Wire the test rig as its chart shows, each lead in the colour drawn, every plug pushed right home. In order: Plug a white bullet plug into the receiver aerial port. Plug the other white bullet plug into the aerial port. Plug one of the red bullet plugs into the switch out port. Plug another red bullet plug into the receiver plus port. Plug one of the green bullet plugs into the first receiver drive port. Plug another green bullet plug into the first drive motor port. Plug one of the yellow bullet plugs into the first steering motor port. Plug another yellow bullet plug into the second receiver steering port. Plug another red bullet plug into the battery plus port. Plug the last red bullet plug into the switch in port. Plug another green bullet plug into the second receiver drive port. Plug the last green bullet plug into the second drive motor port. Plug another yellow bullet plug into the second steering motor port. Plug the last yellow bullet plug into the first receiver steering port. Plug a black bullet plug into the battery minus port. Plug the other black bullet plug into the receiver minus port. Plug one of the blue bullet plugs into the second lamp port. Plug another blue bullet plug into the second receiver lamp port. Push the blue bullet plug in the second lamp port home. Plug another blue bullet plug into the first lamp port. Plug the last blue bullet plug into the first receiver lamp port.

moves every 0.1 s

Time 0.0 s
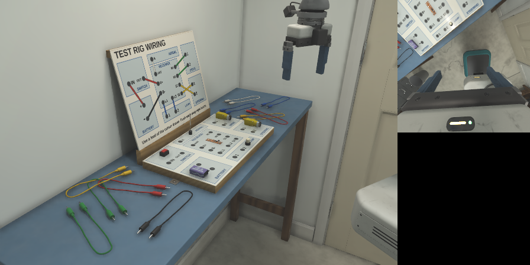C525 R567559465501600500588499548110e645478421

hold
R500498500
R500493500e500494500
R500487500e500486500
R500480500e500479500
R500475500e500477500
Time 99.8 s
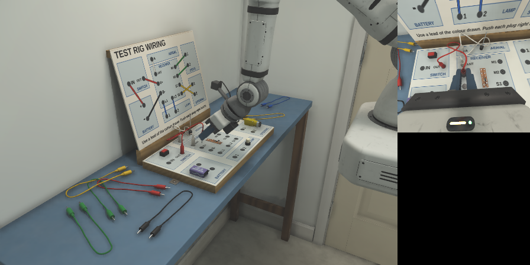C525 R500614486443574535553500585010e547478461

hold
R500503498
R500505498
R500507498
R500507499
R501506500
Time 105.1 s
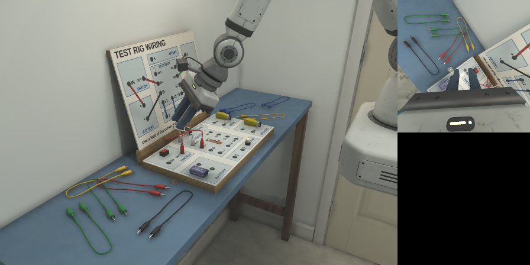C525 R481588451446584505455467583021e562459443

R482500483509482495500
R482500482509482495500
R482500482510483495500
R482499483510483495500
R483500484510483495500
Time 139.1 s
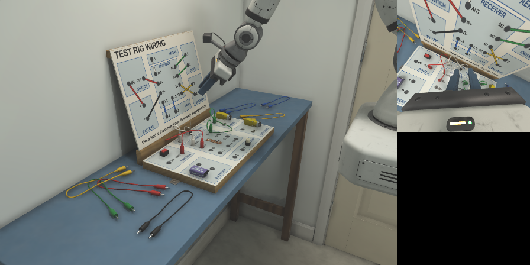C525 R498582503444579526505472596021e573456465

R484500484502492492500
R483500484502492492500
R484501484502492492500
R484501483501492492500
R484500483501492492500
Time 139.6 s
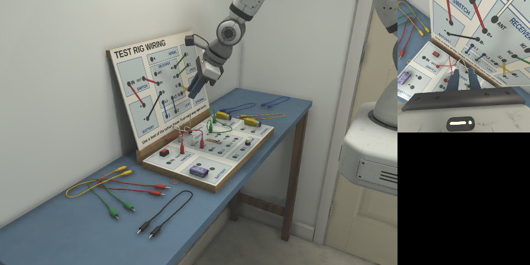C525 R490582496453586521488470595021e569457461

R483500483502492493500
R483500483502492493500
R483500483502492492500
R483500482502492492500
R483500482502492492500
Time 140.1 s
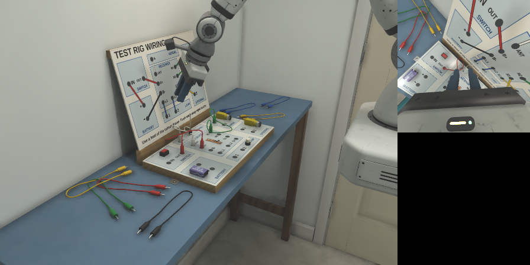C525 R481582487462591518471470591021e564460457

R482500483502492492500
R482500483501492492500
R482500482501492493500
R482500481501492493500
R481500481502492492500
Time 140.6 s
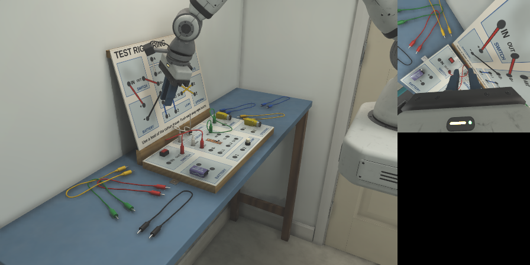C525 R472582479472595516455473585021e557465453

R481500481502492492500
R480501482502492492500
R481501481501492492500
R481502481501492492500
R481505481501492492500
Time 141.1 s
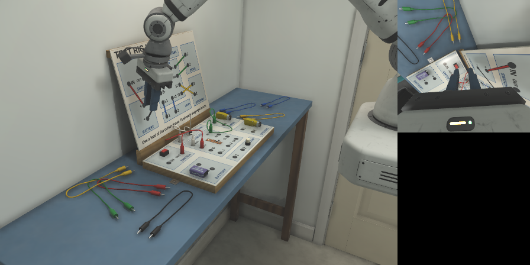C525 R462583470484598515440478577021e549472449

R482508482501493492500
R482509482500493492500
R480513481500492490500
R476522477500490487500
R475534476500489486500
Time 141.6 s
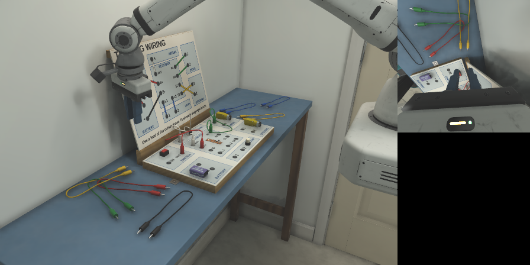C525 R452591460500599514426491567021e537488445

R477544477500490488500
R482545482500492491500
R485541485500495495500
R489533489500497498500
R492524493500498500500
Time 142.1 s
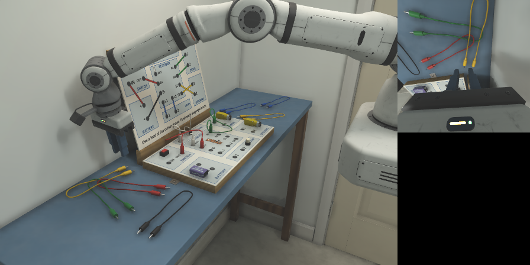C525 R443610452511598514419500559021e525519440

R496513496
R498505498
hold
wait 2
R500500500
R500501501500499500509
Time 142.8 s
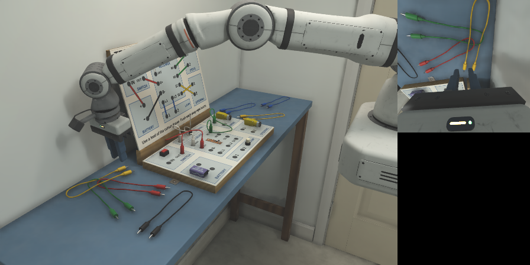C525 R443613451510598515419500558021e524523440

R501505503503497498500
R503510505506495496500
R504513506509493494500
R503513506510492494500
R503512506511491494500
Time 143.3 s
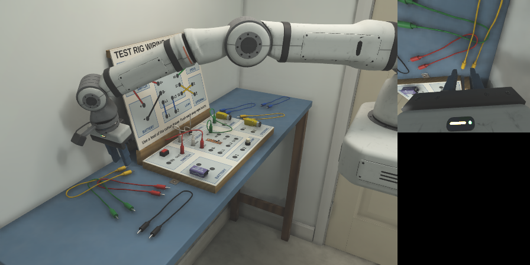C525 R444618454516595528413500550030e523531438

R503513506511492495500
R504516506509493496500
R504520506507495497500
R504519505504497498500
R503515502
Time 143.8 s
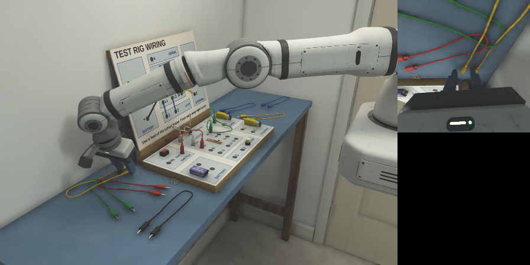C525 R446626457518590540409500541030e523543434

R501509501
R501507500
R500505500
hold
hold
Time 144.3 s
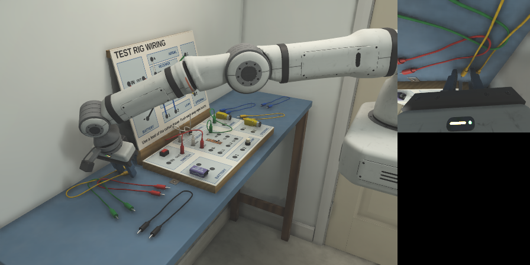C525 R446628457518590540409500541031e523546435

R500502500500500500469
hold
hold
hold
hold
hold
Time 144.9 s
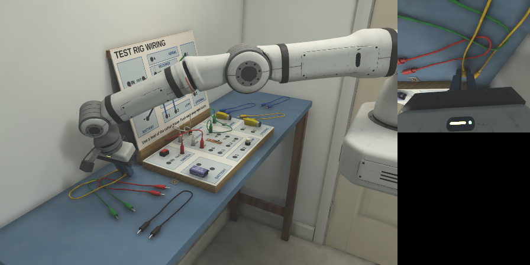C525 R446628456519590540409500541011e523546434

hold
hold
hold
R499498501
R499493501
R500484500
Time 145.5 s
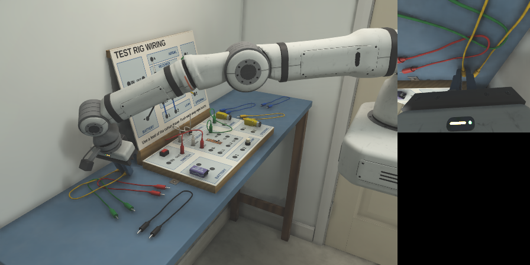C525 R446627457518590540409500541010e523545435

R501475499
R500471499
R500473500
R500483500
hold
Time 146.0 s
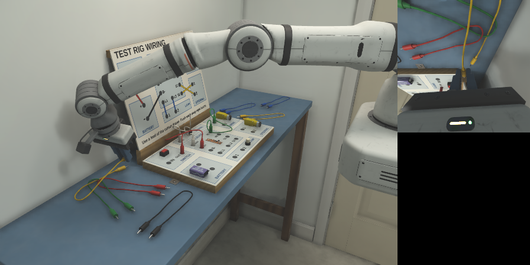C525 R446616457518590540409500541011e523533434

hold
R500500500
hold
R501493500
R500483499499500501500
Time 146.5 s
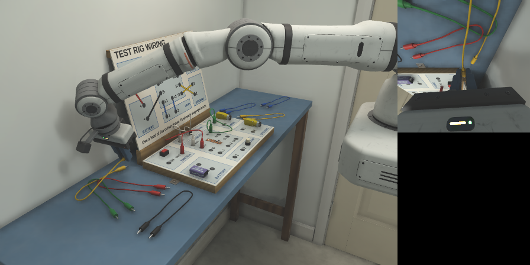C525 R446615457518590540409500541010e523532434

R500467497498500501500
R501453495495500502500
R502443493493500503500
R502440494491500504500
R502441494489500504500
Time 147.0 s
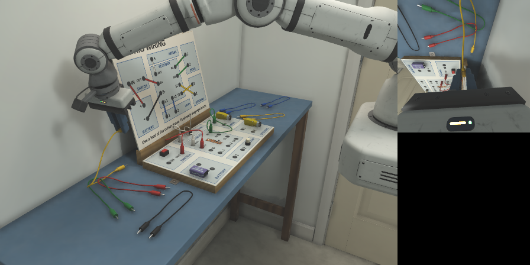C525 R446590454513594531409499541010e527510436

R501441494488500505500
R501440493488500505500
R502440493488500505500
R502441493488500504500
R501441493488500504500
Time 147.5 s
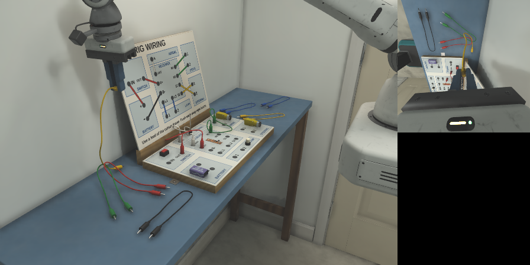C525 R447560451505599511409500541010e535490440

R501440492488500505500
R502440492488500505500
R502440493489500505500
R502441492489500504500
R501445492491500504500
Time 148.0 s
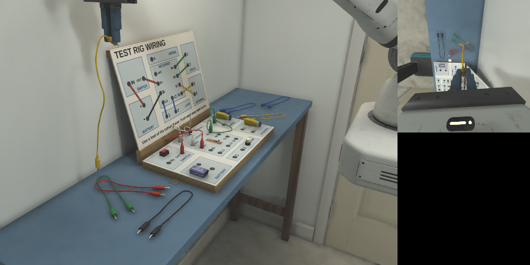C525 R447531446496600492409500541010e542480443

R502451493494500503500
R502461494496500501500
R501473495498500500500
R500486498
R500494499
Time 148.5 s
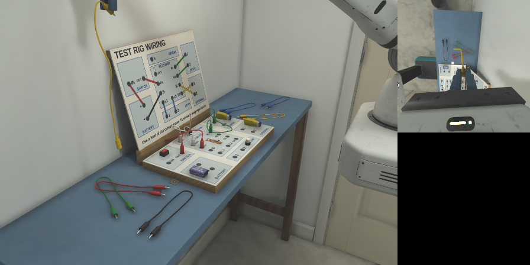C525 R448516444494599487409500541010e541481444

hold
hold
hold
hold
hold
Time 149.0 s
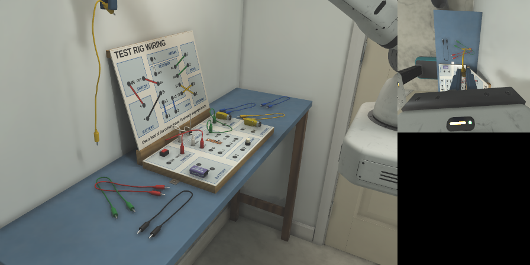C525 R448516444494599487409500541010e541482444

hold
hold
hold
hold
hold
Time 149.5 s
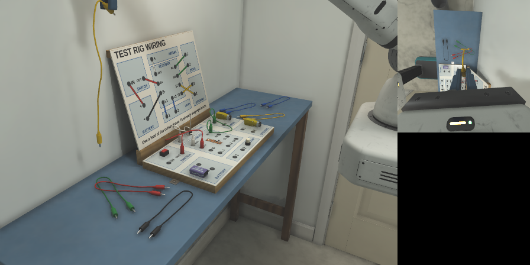C525 R448516444494599487409500541010e541482444

hold
hold
hold
hold
hold
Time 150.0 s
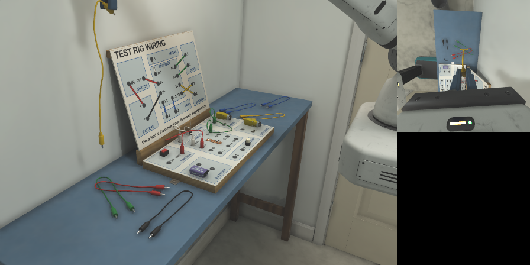C525 R448516444494599487409500541010e541482444

hold
hold
hold
hold
hold
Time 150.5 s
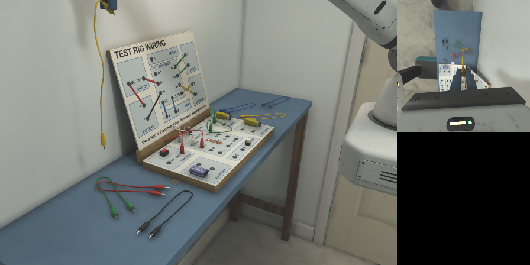C525 R448516444494599487409500541010e541482444

hold
hold
hold
hold
hold
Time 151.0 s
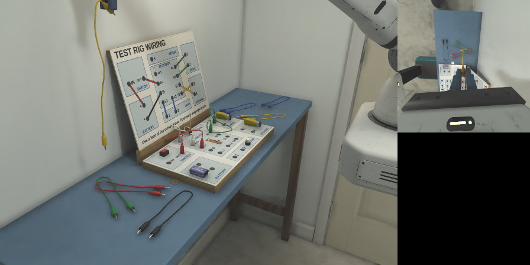C525 R448516444494599487409500541010e541482444

hold
hold
hold
hold
hold
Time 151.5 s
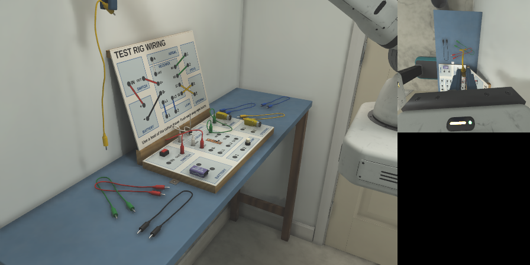C525 R448516444494599487409500541010e541482444

hold
hold
hold
hold
R510503496500499497500
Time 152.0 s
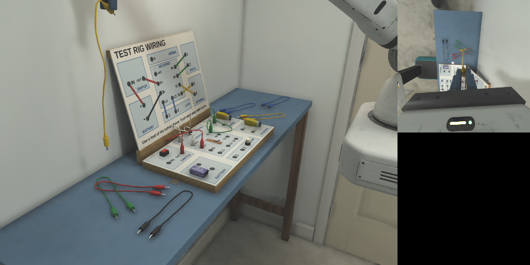C525 R448516444494599487409500541010e541482444

R522506493500499493500
R538505496500501490500
R550502505500503489500
R556499515500505490500
R557497521501507492500
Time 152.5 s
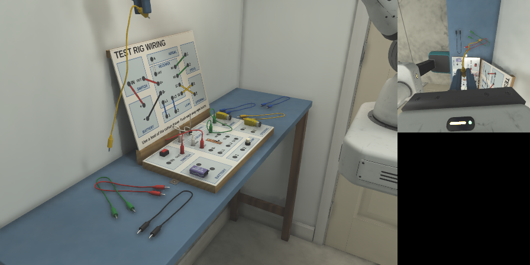C525 R469518446509599486412514545010e554466444

R554496525502509495500
R551496528503510497500
R549496532504511500500
R547496534505512502500
R545497536506513505500
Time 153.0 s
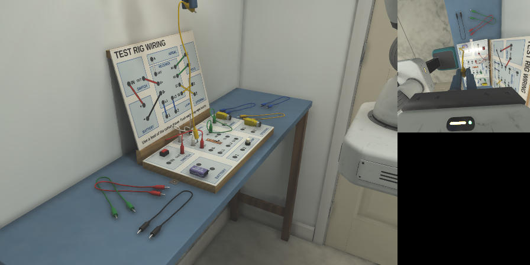C525 R494516460508599490422512562010e578450446

R543497537507514507500
R541498539507515508500
R539499541508516509500
R537500543509516510500
R535501543509516510500
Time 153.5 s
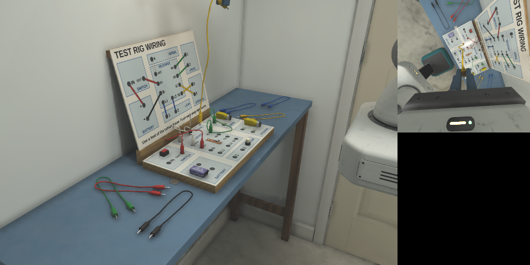C525 R515516480491600504441492580010e602441445

R534501543509516510500
R532502544509516510500
R530503547509516510500
R528504548509516510500
R527506550509517510500
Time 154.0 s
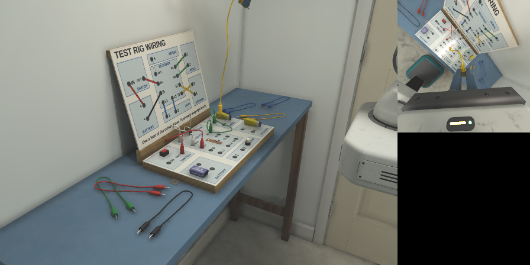C525 R530518503478595523468471590010e618439440

R526506552509517509500
R526507554509516509500
R525508555509516509500
R524509555509515508500
R523510556508515508500
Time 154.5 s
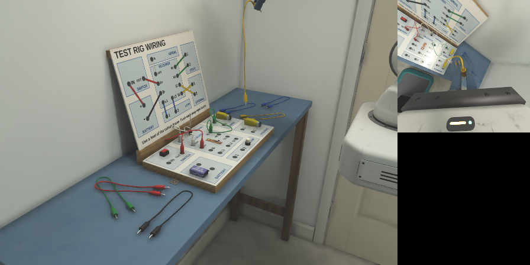C525 R544522529473586543498455589010e620439440

R521510556508514508500
R520511557508513508500
R519512556508511508500
R519513556508511508500
R518514556508510508500
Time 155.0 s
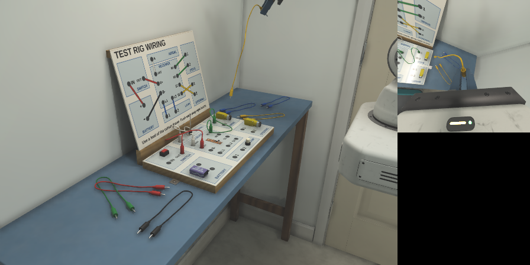C525 R554528556472576559523446581010e614440450

R517515556508509508500
R517516556507508508500
R516517556507507509500
R516518556507506509500
R515519556507506509500
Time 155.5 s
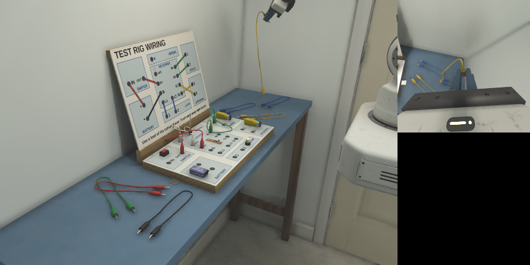C525 R562537583470564571541441570010e609445469

R515522555507505509500
R514525553507504509500
R512530549506503509500
R510536542505502510500
R506545525502500510500
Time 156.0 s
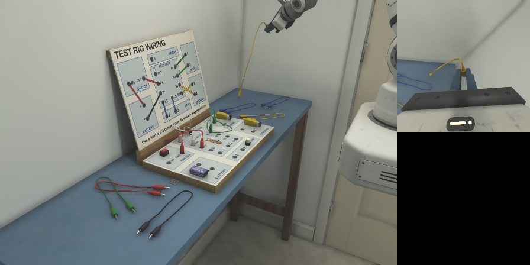C525 R569551606465551578554443562010e607456492

R502551506499498509500
R496549484497496509500
R492545467496495509500
R490538457495495510500
R488534452494494510500
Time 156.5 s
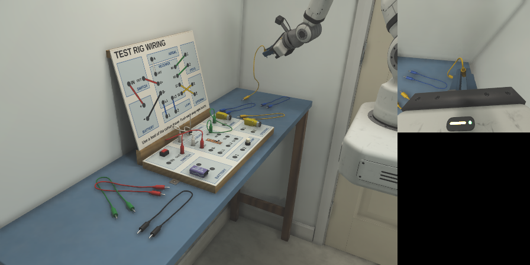C525 R566573594451549572558456569010e606465503

R487529450493494511500
R486527448493494511500
R485525447492494511500
R484523447492493510500
R483521447492493509500
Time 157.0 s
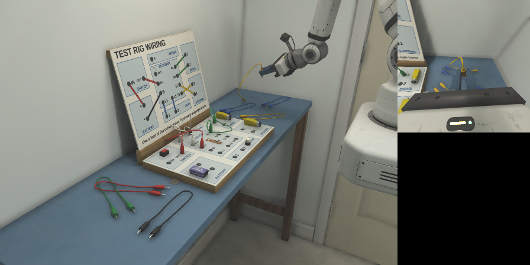C525 R558586568436547561557476579010e603469506

R482520446491493508500
R480519445491493506500
R479518446491492505500
R477517446491491503500
R476517447492490502500
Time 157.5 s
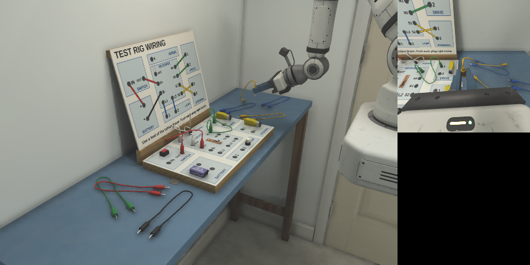C525 R547595541425549544547493588010e595473508

R474519448493489500500
R474522451494490499500
R477525462496493499500
R483527473
R490525486
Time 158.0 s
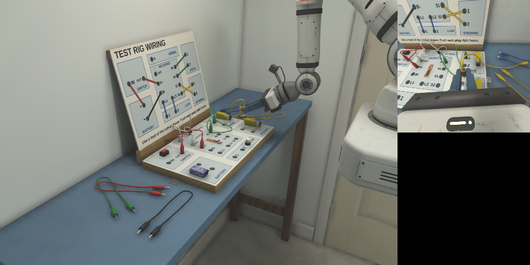C525 R536607522421552532537500593010e581482508

R496519494
R499511498
hold
hold
hold
hold
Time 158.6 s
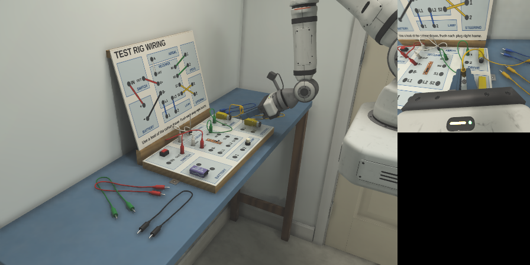C525 R536611521421552532537499593010e577488510

R500505499
R500511498
R500515498
R500513499
R501509500
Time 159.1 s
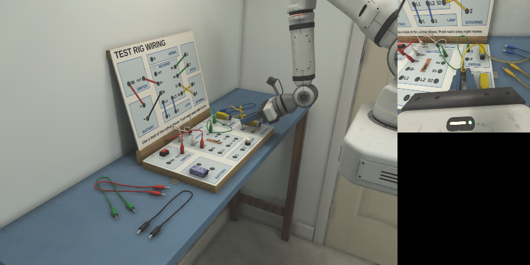C525 R535616520421552532537500593010e575493513

R500506500
R500504500
R500504500
hold
hold
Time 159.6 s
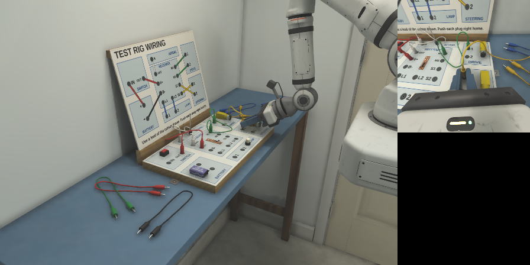C525 R536618520420552532537500593010e574496514

hold
hold
hold
R500502501
R500504501
hold
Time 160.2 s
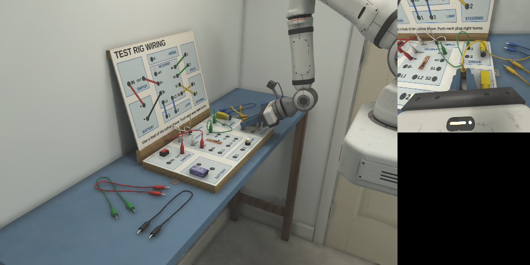C525 R536619520420552531537500593010e574496514

hold
hold
R500503500
R500505500
R500509500
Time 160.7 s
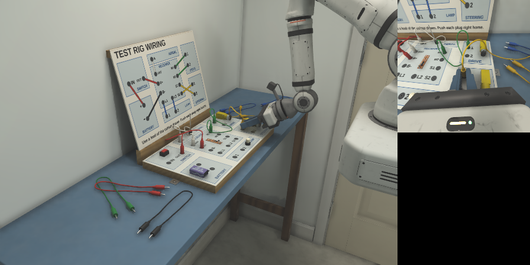C525 R536619520420551532537499593010e574497514

R500511500
R500510500
R500506500
R500503500
R500499500
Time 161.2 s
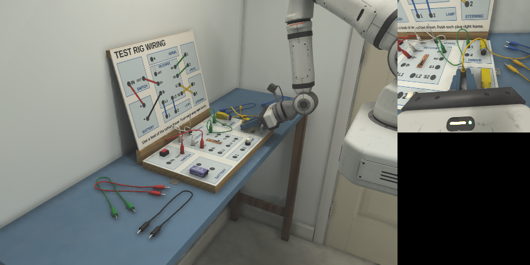C525 R536620520420551532537499593010e574499515

hold
hold
R500499500
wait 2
R500499500500500500514
R500499500500500500511
